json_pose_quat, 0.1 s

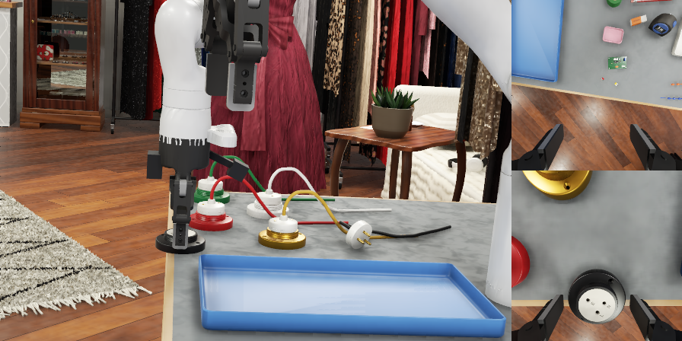R 486 -579 24, 0 0 -100, 16 99 0, 85. L 537 -82 299, 0 0 -100, 0 100 0, 85. Camera 695 615 380, -25 -94 -21, -97 25 7
{"right": {"position": [0.486, -0.579, 0.024], "rotation": [0.000, 0.082, 0.997, 0.000], "gripper": 0.085}, "left": {"position": [0.537, -0.082, 0.299], "rotation": [0.000, 0.000, 1.000, 0.000], "gripper": 0.085}}

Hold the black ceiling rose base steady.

{"right": {"position": [0.485, -0.579, 0.019], "rotation": [0.001, 0.082, 0.997, -0.001]}}
